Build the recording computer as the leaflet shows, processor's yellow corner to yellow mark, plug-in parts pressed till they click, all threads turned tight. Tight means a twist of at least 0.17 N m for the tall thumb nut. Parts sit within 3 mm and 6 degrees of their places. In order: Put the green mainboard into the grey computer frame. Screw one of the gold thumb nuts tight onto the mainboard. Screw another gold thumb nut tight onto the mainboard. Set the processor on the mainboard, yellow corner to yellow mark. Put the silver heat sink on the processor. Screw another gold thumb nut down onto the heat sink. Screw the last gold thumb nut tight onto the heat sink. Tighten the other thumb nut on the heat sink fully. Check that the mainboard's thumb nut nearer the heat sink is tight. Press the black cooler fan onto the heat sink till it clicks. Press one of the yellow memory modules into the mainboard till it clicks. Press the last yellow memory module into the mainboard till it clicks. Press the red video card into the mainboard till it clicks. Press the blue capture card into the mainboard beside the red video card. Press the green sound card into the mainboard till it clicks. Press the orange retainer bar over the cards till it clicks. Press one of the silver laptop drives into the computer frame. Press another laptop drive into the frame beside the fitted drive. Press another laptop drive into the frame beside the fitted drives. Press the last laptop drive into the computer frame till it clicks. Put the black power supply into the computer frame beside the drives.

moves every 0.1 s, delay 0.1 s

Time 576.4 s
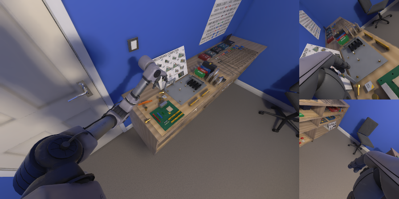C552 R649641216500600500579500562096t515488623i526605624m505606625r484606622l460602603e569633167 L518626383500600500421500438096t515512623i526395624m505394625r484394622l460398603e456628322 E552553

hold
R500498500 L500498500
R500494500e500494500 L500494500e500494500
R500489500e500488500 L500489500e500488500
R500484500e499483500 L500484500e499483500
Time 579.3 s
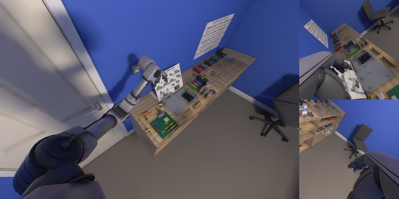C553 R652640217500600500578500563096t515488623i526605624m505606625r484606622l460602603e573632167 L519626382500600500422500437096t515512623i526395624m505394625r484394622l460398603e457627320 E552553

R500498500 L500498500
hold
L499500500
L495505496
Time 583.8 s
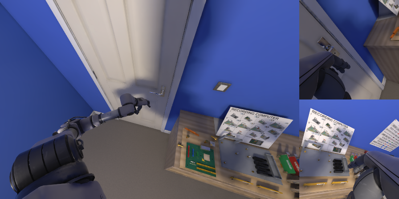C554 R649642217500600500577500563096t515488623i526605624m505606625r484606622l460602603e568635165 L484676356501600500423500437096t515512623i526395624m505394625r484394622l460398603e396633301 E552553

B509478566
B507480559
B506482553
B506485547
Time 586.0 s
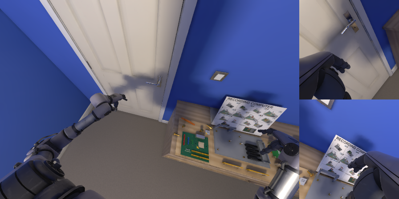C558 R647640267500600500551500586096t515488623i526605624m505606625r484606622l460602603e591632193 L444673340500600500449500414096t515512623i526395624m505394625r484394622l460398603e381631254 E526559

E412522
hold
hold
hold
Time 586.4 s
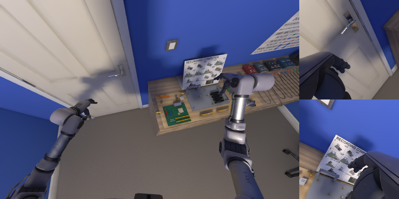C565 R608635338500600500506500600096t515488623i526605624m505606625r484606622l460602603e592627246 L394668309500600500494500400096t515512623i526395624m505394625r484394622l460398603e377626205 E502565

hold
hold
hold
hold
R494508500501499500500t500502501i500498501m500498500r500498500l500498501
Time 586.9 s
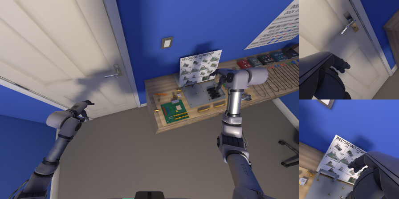C566 R609638338500600500500500600096t515488623i526605624m505606625r484606622l460602603e598631246 L397671299500600500500500400096t515512623i526395624m505394625r484394622l460398603e386629193 E500566

R487517500502498500500t500505501i499495501m500494500r501494500l501496502
R479529500502496500500t500509501i499491501m500491500r501491500l501494503
R474537500503495500500t500510501i499490500m500490500r501490500l501494503
R470543500504495501500t500510500i499490500m500489500r501490500l501494503
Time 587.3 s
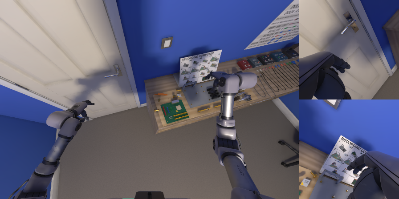C566 R603647339500600502496498600088t515495624i525597626m505599625r485598622l461597606e594635243 L397671299500600500500500400096t515512623i526395624m505394625r484394622l460398603e386629194 E500566

R468545500504495501500t500510500i499491500m500489500r501490500l502493503
R467546500504494501500t500511500i499490500m500489500r501489500l502492502
R467546500504494501500t500511500i499490500m500489500r501489500l502491501
R468546500504495500500t500511500i499489500m500489500r501489500l502490500
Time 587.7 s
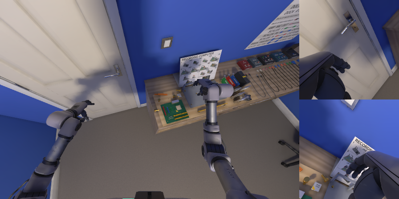C566 R590665339498600508488492599061t515508625i524585626m505585625r486585622l464587609e583643237 L397671299500600500500500400096t515512623i526395624m505394625r484394622l460398603e386629194 E500566

R468546500504495500500t500510500i499489500m500489500r501490500l502491500
R468545500505494501500t500509500i500495500m500495500r500495500l502490500
R468545500505494501500t500504500i500495500m500495500r500495500l501494500
R469546500504495501500t500503500i500496500m500496500r500496500l501495500
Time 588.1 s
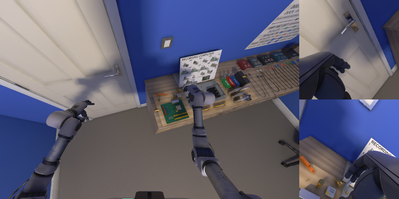C566 R576685339497599514480486597039t515520625i523574626m505574625r487574622l466575609e571648231 L397671299500600500500500400096t515512623i526395624m505394625r484394622l460398603e386629194 E500566

R472545500503495500500t500500499i500498500m500499500
R480545500503496500500t500509498i500494499m500498499r500498500
R487543500t500501500i500499500m500499500l500499500
R494533500t500502500i500498500
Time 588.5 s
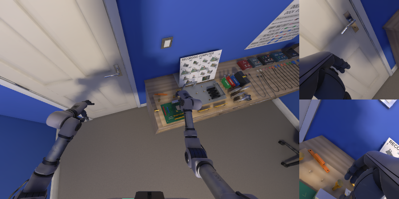C566 R566702340495598517474482595032t515523624i523570625m505571625r487571622l467571609e562650230 L397671299500600500500500400096t515512623i526395624m505394625r484394622l460398603e386629194 E500566

R497522500501500500500t501508499i500495499m500496500
R499511500t500499500i500501500m500499500
Rm500501500
Rt499495501
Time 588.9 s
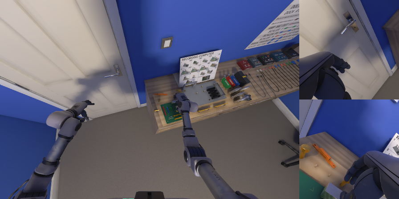C566 R564712339495598519474481595025t516528623i522567625m505568625r487570622l467571609e561649231 L397671299500600500500500400096t515512623i526395624m505394625r484394622l460398603e386629194 E500566

Rm500501500
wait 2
R501507500
R501515500500499500500
R501518500
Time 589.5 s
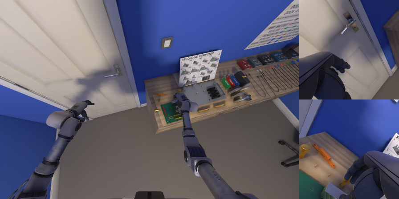C566 R564713340495598519474481595031t515524624i522570625m505570625r487570622l467571609e561649232 L397671299500600500500500400096t515512623i526395624m505394625r484394622l460398603e386629193 E500566

R500517500
R500516499
R500513499
R500508500
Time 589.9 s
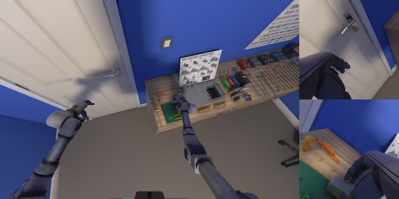C566 R565720340495598519473481594031t515524624i522570625m505570625r487570622l467571609e562648235 L397671299500600500500500400096t515512623i526395624m505394625r484394622l460398603e386629194 E500566

hold
R500500500
Rt500502500i500498500m500498500r500498500l500498500
Rt500505500i500495500m500495500r500495500l501495500
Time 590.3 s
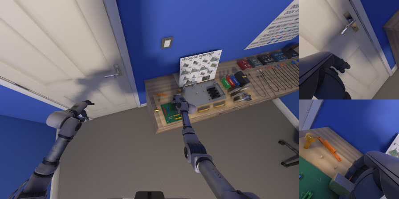C566 R565722340495598519473481594031t515524624i522570625m505570625r487570622l467571609e562648236 L397671299500600500500500400096t515512623i526395624m505394625r484394622l460398603e386629193 E500566

Rr500495500
Rt500504500i499495500m500495500r500495500l501495500
Rt500501500m500495500l501495500
Rt501507498i500496499m500498499r500498499l501495500
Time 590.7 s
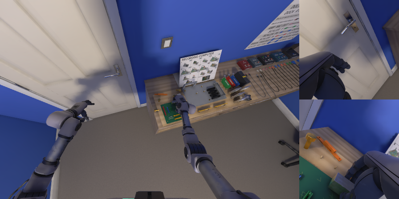C566 R565722339495598519473481594023t515528624i522566626m505566625r488566622l468567609e562648235 L397671299500600500500500400096t515512623i526395624m505394625r484394622l460398603e386629193 E500566

Rt502524492i499488496m500495498r500496499
Rt505539482i498481492m500491495r500495498
Rt505541479i498478491m500489495r500494498
Rt506541479i498477490m500488495l500499500
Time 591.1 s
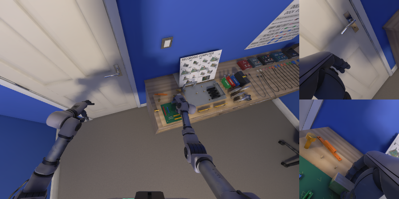C566 R565723339495598518473481594018t515531624i522564625m505564625r488565622l469561609e562648235 L397671299500600500500500400096t515512623i526395624m505394625r484394622l460398603e386629194 E500566

Rl500498500
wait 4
R500499501
R500499502
hold
hold
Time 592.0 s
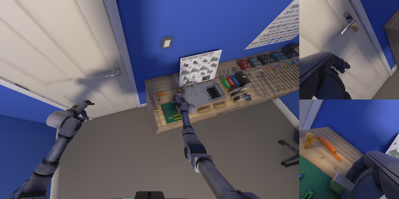C566 R565723339495598518473481594018t515531624i522564625m505564625r488565622l469559609e562647236 L397671299500600500500500400096t515512623i526395624m505394625r484394622l460398603e386629194 E500566

hold
R500492500
R500482500
R500471500
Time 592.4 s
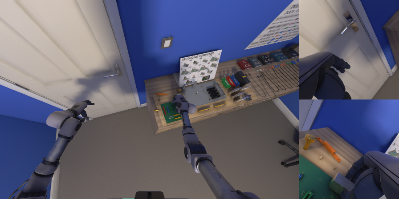C566 R565720340495598518473481594018t515531624i522563625m505564625r488564621l469559609e562648235 L397671299500600500500500400096t515512623i526395624m505394625r484394622l460398603e386629194 E500566

R500463500
R500454501
R500452501
R500455501
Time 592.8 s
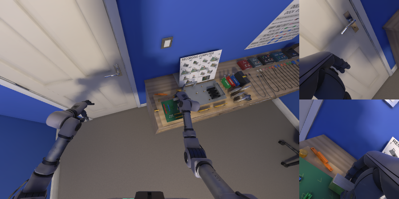C566 R565704340495598519473480594018t514530624i522562625m505563624r488563621l469559609e561650230 L397671299500600500500500400096t515512623i526395624m505394625r484394622l460398603e386629194 E500566

R500462500
R500472500
R501481501
R500490501
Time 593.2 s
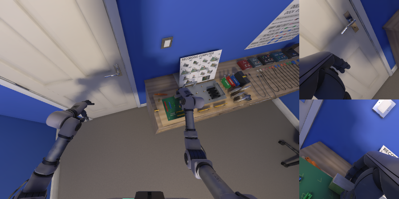C566 R565690339495598519473480594018t514530624i522562625m505563624r488563621l469559609e562650229 L397671299500600500500500400096t515512623i526395624m505394625r484394622l460398603e386629194 E500566

hold
R500499500
hold
hold
R500499500498500500500t507542478i498479491m500490497r500496499
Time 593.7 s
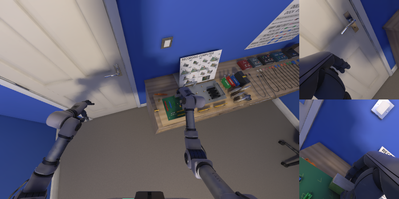C566 R565689340495598519473480594018t514530624i522562625m505563624r488563621l469559609e562650229 L397671299500600500500500400096t515512623i526395624m505394625r484394622l460398603e386629194 E500566

B500498501
B501491503
B503481507
B504471511
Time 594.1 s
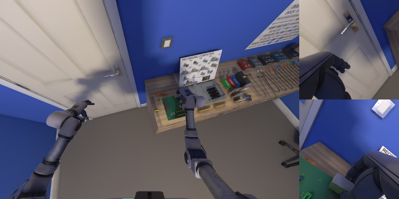C566 R565689340495598518473481594018t515530624i522562625m505563624r488563621l469559609e562650229 L397671299500600500500500400096t515512623i526395624m505394625r484394622l460398603e386629194 E500566

B505462515
B507453519
B508445522
B509439524
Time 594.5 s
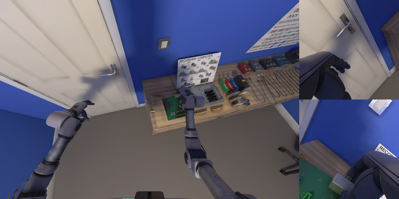C566 R564684344495598518473481594018t515530624i522562625m505563624r488563621l469559609e560646233 L397667302500600500500500400096t515512623i526395624m505394625r484394622l460398603e384625198 E500566

R501499500 B510435526
B510432527
B511429528
B511430528
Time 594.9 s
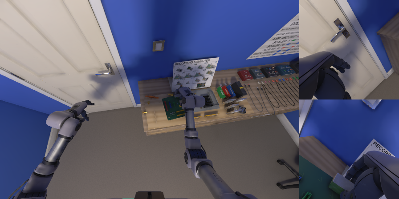C566 R561689345495598518472481594018t515530624i522562625m505563624r488563621l469559609e556650233 L394672302500600500501500400096t515512623i526395624m505394625r484394622l460398603e380629197 E500566

B511431528
B510434526
R500499500499500501500 B509439524
B508444523
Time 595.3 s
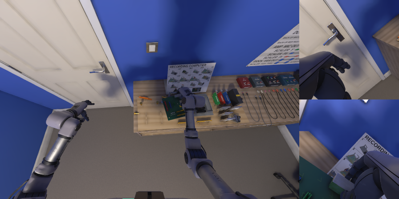C566 R561689345496598518474481595018t515530624i522562625m505563624r488563621l469559609e557650235 L393671306500600500499500400096t515512623i526395624m505394625r484394622l460398603e380629201 E500566

B507451520
B506460516
B505468513
B503477509
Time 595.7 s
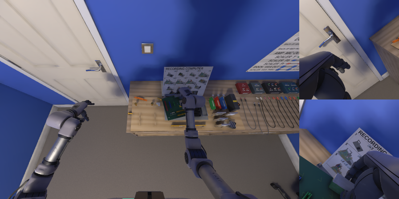C566 R565688346494598518472481594018t515530624i522562625m505563624r488563621l469559609e562649235 L398670303500600500501500400096t515512623i526395624m505394625r484394622l460398603e386628198 E500566

B501487505
hold
hold
hold
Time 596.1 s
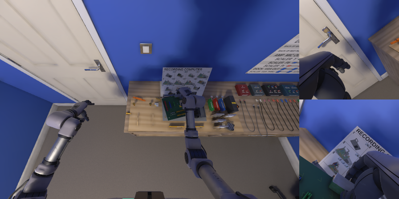C566 R558686342495598518474481595018t515530624i522562625m505563624r488563621l469559609e555647232 L390669303500600500499500400096t515512623i526395624m505394625r484394622l460398603e379626197 E500566

hold
hold
R503502501498503501500
R506507501496506501500
R510512502494509502500
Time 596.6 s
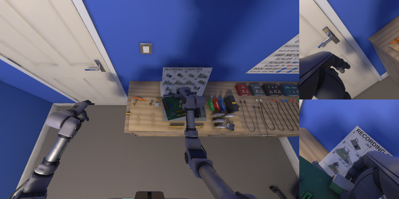C566 R558686342495598518474481595018t515530624i522562625m505563624r488563621l469559609e555647232 L390668303500600500499500400096t515512623i526395624m505394625r484394622l460398603e379626197 E500566

R513517503492511502500
R514522504491512502500
R513525504492512502500
R509528502494509502500
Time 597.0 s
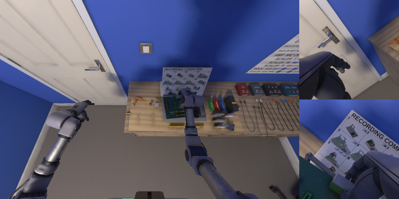C566 R563694343493599509491491599018t515530624i522562625m505563624r488563621l469559609e556646236 L390668303500600500499500400096t515512623i526395624m505394625r484394622l460398603e379626197 E500566

R506530501496506501500
R503525501
R501517501
R500508500
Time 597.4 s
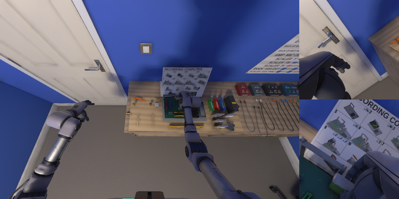C566 R566706343492600504500496600018t515530624i522562625m505563624r488563621l469559609e556644240 L390668303500600500499500400096t515512623i526395624m505394625r484394622l460398603e379626197 E500566

hold
R500499500
hold
hold
R500501502
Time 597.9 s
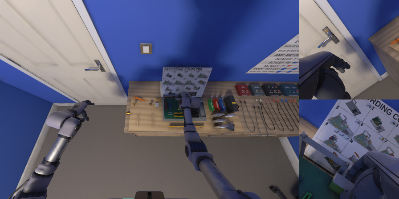C566 R566709343492600504500496600018t515530624i522562625m505563624r488563621l469559609e556644240 L390668303500600500499500400096t515512623i526395624m505394625r484394622l460398603e379626197 E500566

R500503503
R500503504499500501500
R500503503499499501500
R501503503t506543477i498479492m500491497r500497500
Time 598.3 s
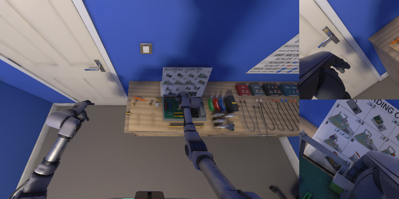C566 R566710344492600504500496600018t515530624i522562625m505563624r488563621l469559609e556643242 L390668303500600500499500400096t515512623i526395624m505394625r484394622l460398603e379626197 E500566

R501502502
R500501501
R500502501r500495499
R500504500
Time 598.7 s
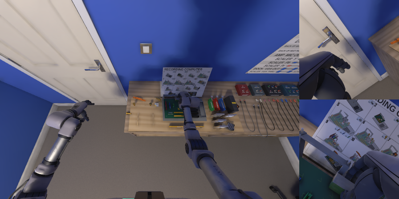C566 R566711345492600504499496600018t515530624i522563625m505563624r488563622l469559609e556642243 L390668303500600500499500400096t515512623i526395624m505394625r484394622l460398603e379626197 E500566

R500504501
R500504500
R500504500
R500505500
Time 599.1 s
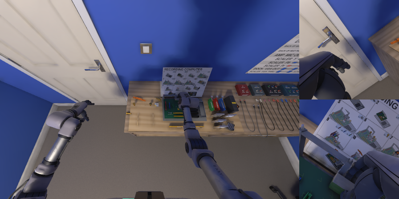C566 R566713345492600504499496600018t515530624i522563625m505563624r488563622l469559609e556642244 L390668303500600500499500400096t515512623i526395624m505394625r484394622l460398603e379626197 E500566

R500505501
R500504500
R500504500
R500505500
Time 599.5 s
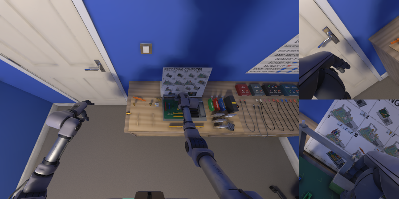C566 R566716345492600504499496600018t515530624i522563625m505563624r488563622l469559609e556641245 L390668303500600500499500400096t515512623i526395624m505394625r484394622l460398603e379626197 E500566

hold
hold
hold
R500500501500500500500t506538482i499482493m500493498
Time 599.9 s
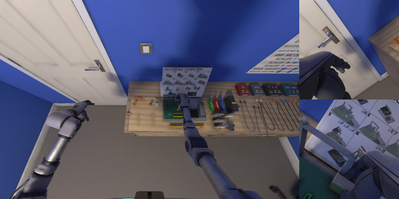C566 R566718345492600504499496600018t515530624i522563625m505563624r488563622l469559609e556641246 L390669303500600500499500400096t515512623i526395624m505394625r484394622l460398603e379626197 E500566

Rt502517495i499492498m500497499r500498499
Rt500499500i500501500m500500501r500501500
Rm500501500l500501500
Ri500501500r500501500
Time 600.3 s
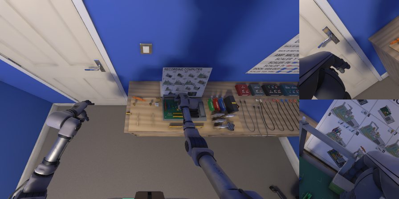C566 R566718345492600504499496600021t515528625i522564625m505564625r488564622l469559609e556641246 L390669303500600500499500400096t515512623i526395624m505394625r484394622l460398603e379626197 E500566

Rt500501499i500501500m500501499r500501500l500502500
Rt500499500i500502500m500502500r500503500l499503500
Rt500494500i501506500m500507500r499506500l498507500
Ri501506500l498508500
Rt500497500i500504500m500504500l498508500
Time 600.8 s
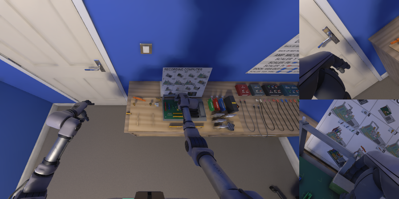C566 R566718345492600504499496600026t515526624i522567625m505567625r487567622l469563609e556641246 L390669303500600500499500400096t515512623i526395624m505394625r484394622l460398603e379626197 E500566

Ri500501500m500500501l499504500
R500493500t500501500i500499500
R500483500
R501472498t500501500
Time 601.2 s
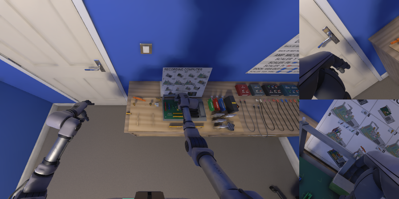C566 R566717345492600504499496600033t515522624i523571625m505570625r487570622l467570609e556641245 L390669303500600500499500400096t515512623i526395624m505394625r484394622l460398603e379626197 E500566

R501462496
R503457491
R505457485
R507461476499500499500
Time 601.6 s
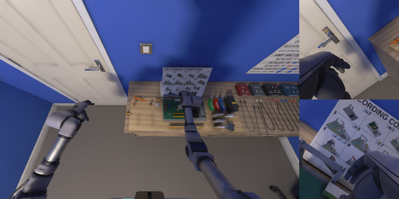C566 R566704344492600504499496600032t515523624i523570625m505570626r487570622l467570609e557644239 L390668303500600500499500400096t515512623i526395624m505394625r484394622l460398603e379626197 E500566

R508464470499500498500
R510467464498499498500
R512469460498499498500
R512469459498500498500
